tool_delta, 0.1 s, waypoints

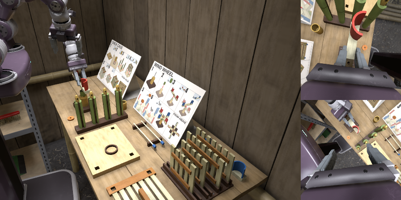R -363 336 995, -10 95 31, 99 10 -1, 94. L -376 568 1147, 25 86 -44, -86 -1 -52, 27. Base. Camera 747, 0 51 86, 100 1 0

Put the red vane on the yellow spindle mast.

R501499500500500500500 L485499525500501501473 B500501500
